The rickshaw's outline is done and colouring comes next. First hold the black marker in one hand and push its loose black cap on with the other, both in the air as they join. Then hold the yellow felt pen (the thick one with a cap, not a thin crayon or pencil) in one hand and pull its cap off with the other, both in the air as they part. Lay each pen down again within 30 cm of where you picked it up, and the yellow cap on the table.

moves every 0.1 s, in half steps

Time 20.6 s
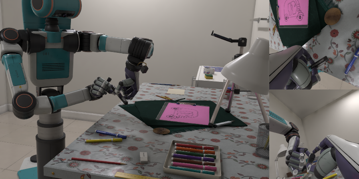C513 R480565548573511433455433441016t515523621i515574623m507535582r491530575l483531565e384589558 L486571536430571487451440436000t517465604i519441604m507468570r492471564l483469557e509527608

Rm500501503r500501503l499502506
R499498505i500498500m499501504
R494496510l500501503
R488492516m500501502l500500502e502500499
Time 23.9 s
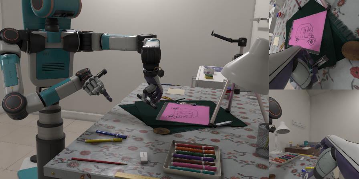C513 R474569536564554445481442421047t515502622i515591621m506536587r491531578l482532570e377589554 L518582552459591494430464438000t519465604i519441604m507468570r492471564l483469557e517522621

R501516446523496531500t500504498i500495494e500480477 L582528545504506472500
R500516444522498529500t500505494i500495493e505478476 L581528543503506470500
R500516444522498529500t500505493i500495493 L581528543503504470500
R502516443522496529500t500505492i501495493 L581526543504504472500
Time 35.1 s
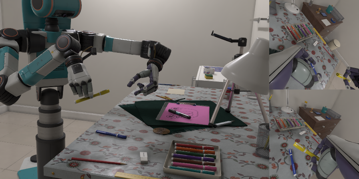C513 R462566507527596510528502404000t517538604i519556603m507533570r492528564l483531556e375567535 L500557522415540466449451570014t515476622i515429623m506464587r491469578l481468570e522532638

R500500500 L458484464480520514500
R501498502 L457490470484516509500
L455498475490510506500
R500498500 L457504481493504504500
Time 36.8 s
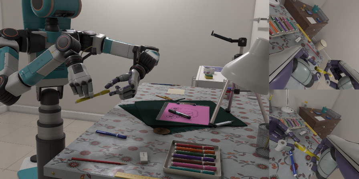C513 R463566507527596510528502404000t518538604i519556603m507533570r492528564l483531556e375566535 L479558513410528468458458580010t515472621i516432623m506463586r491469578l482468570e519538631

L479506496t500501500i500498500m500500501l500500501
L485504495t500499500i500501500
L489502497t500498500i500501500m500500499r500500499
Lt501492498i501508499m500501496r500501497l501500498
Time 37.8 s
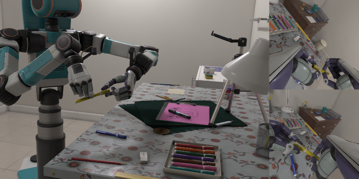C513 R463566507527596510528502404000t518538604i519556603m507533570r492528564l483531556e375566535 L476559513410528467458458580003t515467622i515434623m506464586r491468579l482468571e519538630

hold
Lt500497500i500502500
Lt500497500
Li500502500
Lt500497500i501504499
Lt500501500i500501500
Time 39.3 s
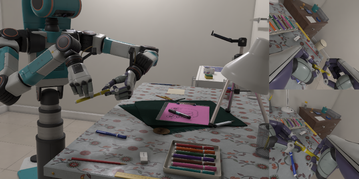C513 R463566507527596510528502404000t518538604i519556603m507533570r492528564l483531556e375566535 L476559512410528467458458580000t515462621i516438622m506467578r492471570l484470561e519538630

Lm500501496r500501496l500500498
L503498501m501501496r500501496l500500498
L506496503
L510496506m500500497r500500496l500499499
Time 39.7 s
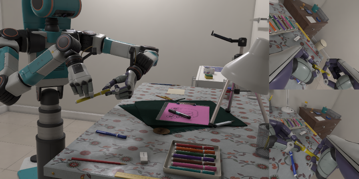C513 R463566507527596510528502404000t518538604i519556603m507533570r492528564l483531556e375566535 L476559513410528468458458580000t515462621i516438622m507468573r492472567l483470558e519538630

L513494506
L516494507
L513494506m500499498r500500497l501500500
L513494506
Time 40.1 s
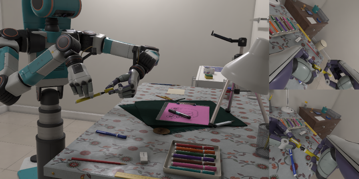C513 R463566507527596510528502404000t518538604i519556603m507533570r492528564l483531556e375566535 L479558514410528467458458580000t515462621i516438622m507467571r492472565l483469557e519538632

L518494508
L519494509
L518492508
L518492508
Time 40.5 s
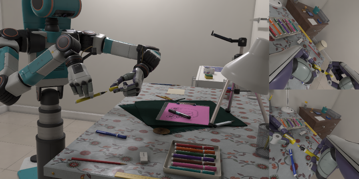C513 R463566507527596510528502404000t518538604i519556603m507533570r492528564l483531556e375566535 L484556515410528467458458580000t515462621i516438622m507467570r492472564l483469556e520538633

L513494506
L509496504
hold
L501498502
hold
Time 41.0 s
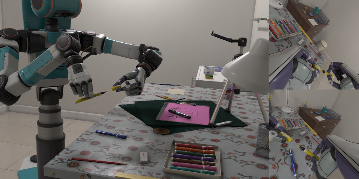C513 R463566507527596510528502404000t518538604i519556603m507533570r492528564l483531556e375566535 L486556516410528467458458580000t515462621i516438622m507467570r492472564l483469556e520538634

hold
R502502499 L503502501500500496500
R502506496501500502500 L505506501499502491500
R503512494499500503500 L509510504503504485500
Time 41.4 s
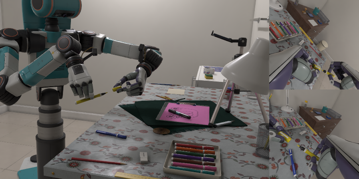C513 R463566507526596511528503404000t518538604i519556603m507533570r492528564l483531556e375566535 L486557516410531468457459581000t515462621i516438622m507467570r492472564l483469556e520537634

R506516490498500504500 L512516505506506478500
R508522486497500506500 L516522504504506472500
R511526482497500506500 L518524503504508467500e501476495
R510526485497500506500 L516524504506508466500e501476490
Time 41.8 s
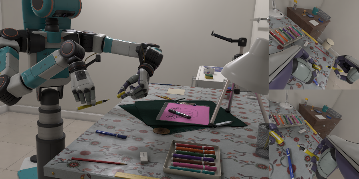C513 R465572503521597509528503404000t518538604i519556603m507533570r492528564l483531556e376566535 L491563517419552474453467582000t515462621i516438622m507467570r492472564l483469556e520534633

R508524486497500506500 L516524507508508465500e499482491
R509524483497500506500 L517526506508508465500e498486489
R509528481497500506500 L518526503506510466500t503489496e498486489
R508528482497500506500 L515526503506510466500
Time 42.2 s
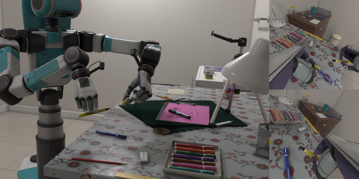C513 R466578500517598507528502404000t518538604i519556603m507533570r492528564l483531556e378566535 L495569519431570481451474583000t515462621i516438622m507467570r492472564l483469556e520531631

R508524482497500506500 L515526503506508466500
R509524483497500506500 L516526504506508466500
R510526485497500506500 L516528507507508468500
R513526486496500505500 L516526507507508468500
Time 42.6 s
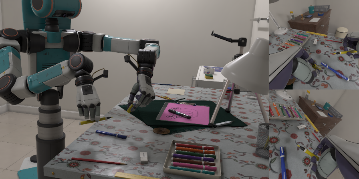C513 R468584495511599505528502404000t518538604i519556603m507533570r492528564l483531556e380566536 L500577520452587489452484586000t516462621i516438622m507467570r492472564l483469556e519529629

R512526484494500506500 L516526507506508466500
R509526483495500507500 L515526505506508466500
R509526483497500506500 L515528505506508466500
R509526483497500506500 L515530505506508466500e497490490
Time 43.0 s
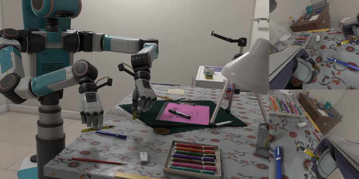C513 R470591491505600502528501404000t518538604i519556603m507533570r492528564l483531556e384565537 L504583521476597495454493589000t516462621i516438622m507467570r492472564l483469556e519528627

R510526485497500506500 L515528505506508466500
R508526486497502506500 L514528504505508469500
R506526487 L512530505505506474500t500489496
R504524491498500504500 L507528505503504482500
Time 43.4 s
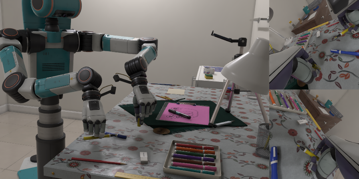C513 R472597488501600501527500404000t518538604i519556603m507533570r492528564l483531556e387564538 L508590522497600499458499591000t516462621i516438622m507467570r492472564l483469556e518527625

R502524496 L504524502503504489500
R502522499 L501522502
R502518499 L500518500
R500512500 L500512500
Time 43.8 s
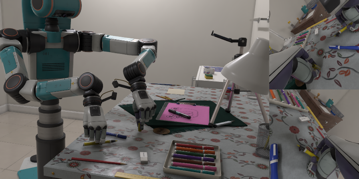C513 R473601487500600500528500404000t518538604i519556603m507533570r492528564l483531556e388565539 L508594522500600500459500591000t515462621i516438622m507467570r492472564l483469556e517529624

R498506501 L500508500
R498502501
hold
hold
Rt502513492i502490495r500500499 Lt501492497i501509498
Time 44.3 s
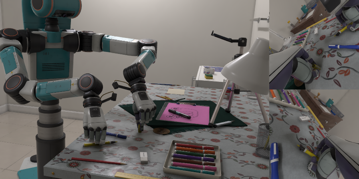C513 R472602487500600500528500404000t518538604i519556603m507533570r492528564l483531556e388566539 L508596522500600500459500591000t515462621i516438622m507467570r492472564l483469556e517530623

Rt501505497i501497498 Lt500497499i500503499r500500499
Rt500499500i500500499r499500500l500500499 Lt500501500i500499500r500500501l501500500
Ri500500499r499500500l500500499 Lr499500500l499500500
Rt500499500i500500499r500500499l500500501 Lt500501500r500500499l499500500
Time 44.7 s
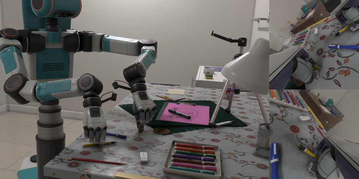C513 R472602487500600500528500404000t518537604i519558604m507533570r492528564l483531556e388566539 L508595522500600500459500591000t515463621i516437622m507467570r492472565l483469556e517530623

Rt500499500r501500500l500500501 Lt500501500i500499500r500500499l500500501
Rt500497499i500502500 Lt500503500i500497500l501500500
Rt500493500i499507501m500500504r500500503l500500502 Lt500508500i499492501m500500504r500500503l501500502
Rt499489500i498511502m500501505l501499506 Lt500511501i499491501m500499506r500501505l500499506
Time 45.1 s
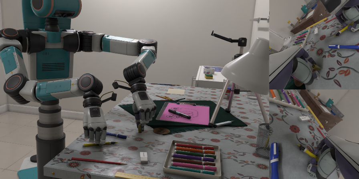C513 R472602487500600500528500404000t518533604i519561604m507533571r493528565l482531557e388566539 L508595522500600500459500591002t515467621i516433622m507467571r492472565l483470556e517530623

Rt500493501i499508501m500502511r499502509l500500510 Lm499498511r499498509l500499510
R500500500t500498500i499503501m500501506r499501506l500500505 Lm499498507r499499506l499499507
Rm500500507r499501504l500502508 Li500500499m500497505r499499504
Rm500501506r500501503 Li500501500m500499505r500499503l500499502
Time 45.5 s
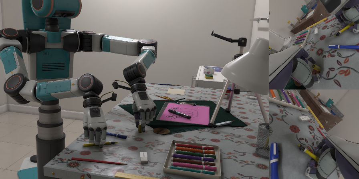C513 R472602487500600500528500404009t518527605i517568605m507534580r492530573l482531565e388566540 L508595522500600500459500591014t515475622i515427623m506465581r491471573l482469565e517530623

Rr500501503l500501506 Li500502500m500499506r500499503l500499502
Rr500501503 Ll500499502
Rm499501502 Lr500499502l500500505
Rm499501502 Lr500499502l500500504
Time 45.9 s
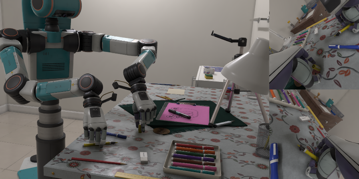C513 R472602487501600500528500404009t518527604i517568605m507535585r492531578l482532570e388566540 L508596522500600500459500591014t515476622i515429623m506464586r491470577l482468568e517530623

Ri500500499m500501502
R500498500m500501501
R500494500 L501494502
R501486502 L501488502
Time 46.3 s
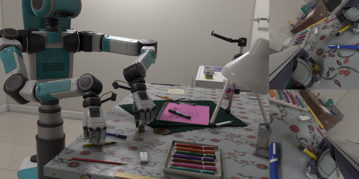C513 R472602487500600500528500404010t518527604i518568605m506536587r492531578l482532570e388566540 L508595522500600500459500591014t515476622i515429623m506464587r491469578l482468570e517530624

R501478502i500500501e499486491 L498480501
R499468503 L498470504
R494450506 L496454505e503474505
R492436510 L492440507e504468511
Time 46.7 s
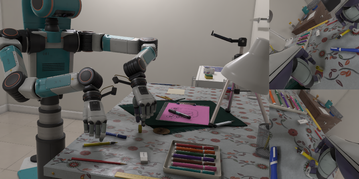C513 R472595488501600500528500404010t518527604i518568606m506536586r492531578l482532570e387563537 L508589523500600500459500591014t515476622i515429623m506464587r491469578l482468570e518526625

R492430510 L491436512e504468511
R493434511 L492438514
R494452510 L494452510
R495468507 L494468506
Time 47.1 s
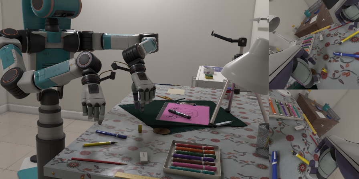C513 R471581490501600500528500404010t518527604i518568606m506536586r492531578l482532570e387559535 L507576525500600500459500591014t515476622i515429623m506464587r491469578l482468570e519520627

R498484504 L497486502500500500500
hold
L501498502
hold
hold
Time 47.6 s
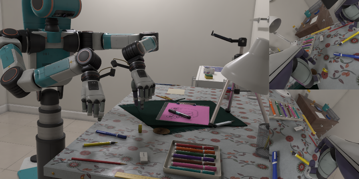C513 R470579491500600500528500404010t518527604i518568606m506536586r492531578l482532570e387558535 L506574525500600500459500591014t515476622i515429623m506464587r491469578l482468570e519520628

hold
hold
hold
hold
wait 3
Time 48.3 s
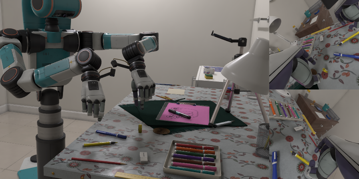C513 R471580490500600500528500404010t518527604i518568606m506536587r492531578l482532570e387558535 L507574525500600500459500591014t515476622i515429623m506464587r491469578l482468570e519520628

hold
R498498501 L498498501
hold
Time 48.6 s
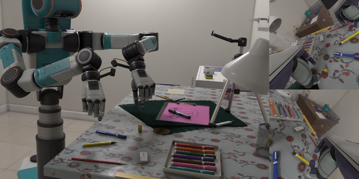C513 R471579491500600500528500404010t518527604i518568606m506536587r492531578l482532570e387558535 L507574526500600500459500591014t515476622i515429623m506464587r491469578l482468570e519520628

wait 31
R500498500
hold
hold
hold
hold
hold
hold
hold
hold
hold
hold
hold
hold
hold
hold
hold
hold
hold
hold
hold
hold
hold
hold
hold
hold
hold
L498498501
hold
R497500499
hold
L498498501
hold
hold
R501500502 L501498502
hold
hold
hold
hold
hold
hold
hold
hold
hold
hold
hold
hold
hold
hold
hold
hold
hold
R500498500
R503498501 L501500502
hold
hold
L500498500
hold
L498498501
hold
hold
hold
hold
hold
hold
hold
hold
hold
hold
hold
hold
hold
hold
hold
hold
hold
hold
hold
hold
hold
hold
hold
L498498501
R498498501
L500500500
L499500498
hold
hold
hold
hold
L500498504
hold
hold
R500500500 L500498500
hold
hold
hold
hold
hold
hold
hold
hold
hold
hold
hold
hold
hold
hold
R500500500 L500500500
done
